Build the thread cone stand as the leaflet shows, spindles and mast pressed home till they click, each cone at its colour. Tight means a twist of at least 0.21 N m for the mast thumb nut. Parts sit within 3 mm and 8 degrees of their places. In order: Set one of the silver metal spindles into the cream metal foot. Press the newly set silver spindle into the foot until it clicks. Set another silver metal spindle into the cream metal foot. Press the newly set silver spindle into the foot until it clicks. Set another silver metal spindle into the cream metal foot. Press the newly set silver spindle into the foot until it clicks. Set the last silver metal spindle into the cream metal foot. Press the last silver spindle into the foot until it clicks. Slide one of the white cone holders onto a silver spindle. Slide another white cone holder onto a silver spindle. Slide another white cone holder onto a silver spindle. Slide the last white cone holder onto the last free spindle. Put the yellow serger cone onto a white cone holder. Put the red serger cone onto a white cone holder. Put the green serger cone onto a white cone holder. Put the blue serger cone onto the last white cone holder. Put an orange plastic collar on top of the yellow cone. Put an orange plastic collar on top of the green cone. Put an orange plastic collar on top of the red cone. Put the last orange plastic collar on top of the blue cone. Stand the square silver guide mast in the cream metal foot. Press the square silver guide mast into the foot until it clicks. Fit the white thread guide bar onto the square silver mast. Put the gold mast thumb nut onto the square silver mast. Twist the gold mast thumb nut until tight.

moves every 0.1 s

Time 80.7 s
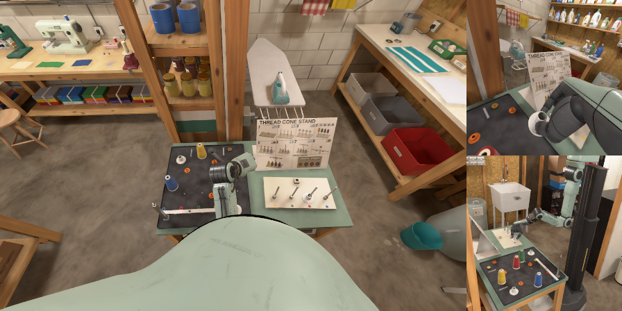C554 R510680365485593535587496549008t520537648i521575649m508554576r486551567e501665249 E512554

R549490485501499499500
R548491485500499499500
R548491486500499499500
R549492485500499499500
R549493485500499499500
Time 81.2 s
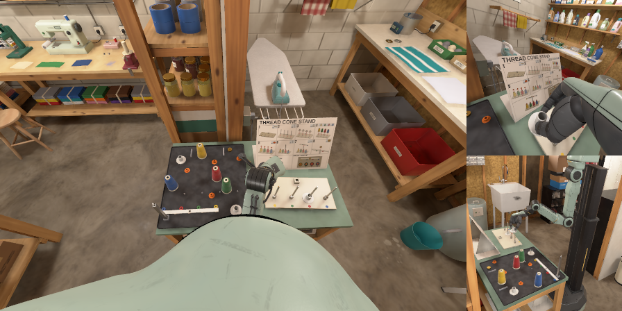C554 R537675356484592534586496551008t520537648i521575649m508554576r486551567e501666244 E512554

R549494485500499499500
R549495485500499499500
R549498485500499499500
R549501485
R547506486500499500500
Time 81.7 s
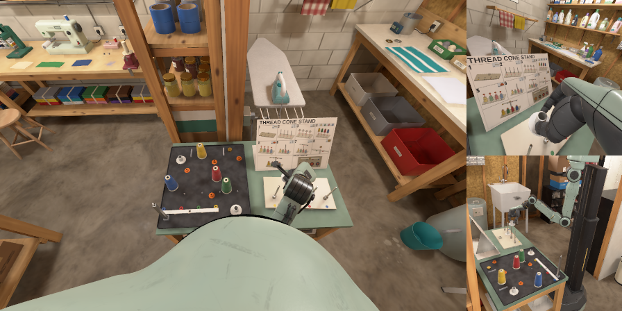C554 R564674348483592534584495554008t520537648i521575649m508554576r486551567e503665247 E512554

R542512487
R532517490
R518521494
R507517498
R501508499
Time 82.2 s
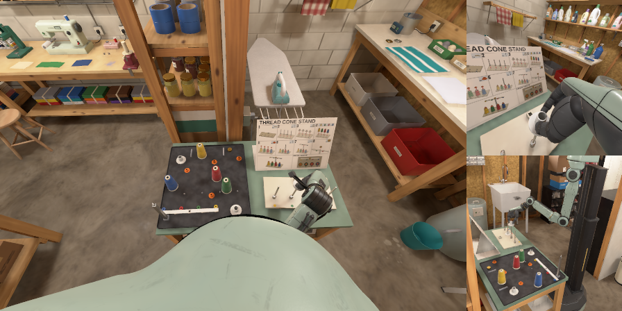C554 R576683344482592534584496555008t520537648i521575649m508554576r486551567e505665249 E512554

hold
R500500500500500499500
Rt502512497r500501500
hold
R500507501
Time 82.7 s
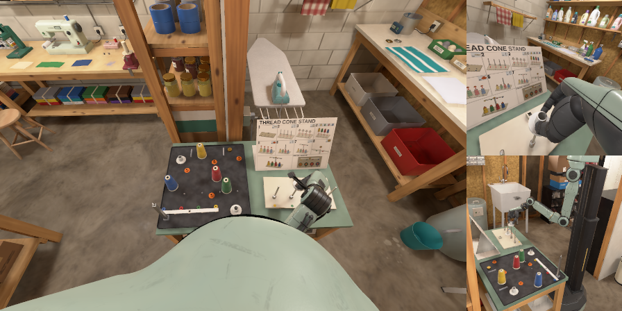C554 R576684344483592534584495555008t520537648i521575649m508554576r486552567e505665248 E512554

R500521501499500501500
R500535500499500502500
R500544500
R500546499
R499543499
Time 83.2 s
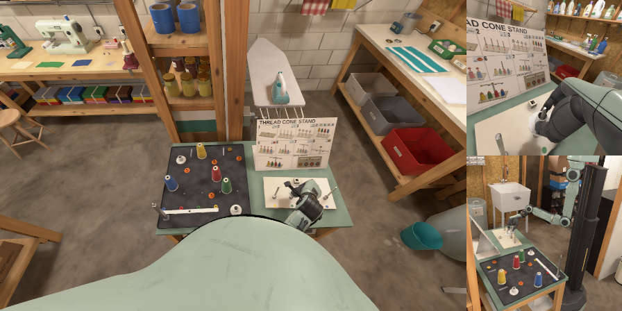C554 R576705344481592533584498555008t520537648i521575649m508554576r486552567e502666246 E512554

R499536500
R500528500
R500521499
R500517499
R500513500
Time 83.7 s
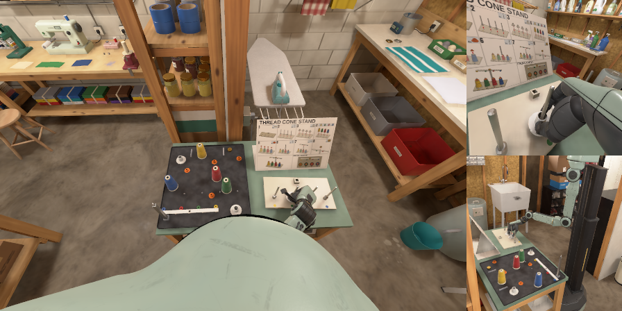C554 R576717344481592533584497555008t520537648i521575649m508554576r486552567e501666245 E512554

R500508500
hold
R500501500
hold
hold
hold
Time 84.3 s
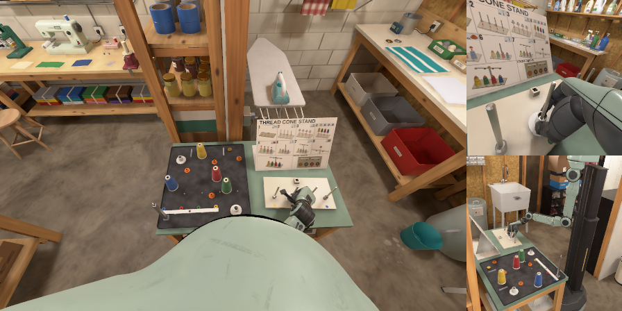C554 R576719344482592533584497555008t520537648i521575649m508554576r486552567e501666245 E512554

R500500500500499500500t501506498i500494498
R500500500500498500500t501500500i500499500
R500499500500498500500t500499500i500501500
R500498500500498500500
R500497500500498500500t500499500i500501500
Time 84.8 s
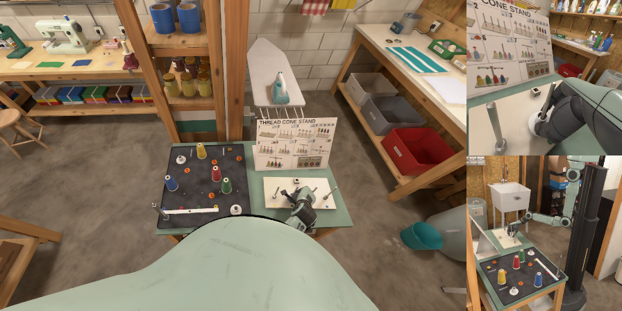C554 R576719344481592533582497557011t520535648i521577650m508554576r486552567e502666245 E512554

R500495500500498500500i500501500
R500484500t500495500i500505500m500500501r500500501
R499471501t500491500i499509500m500499506r500498505
R496460502500499500500t500489500i499510500m500498509r500499506
R491453504i499507500m500499509r500499506
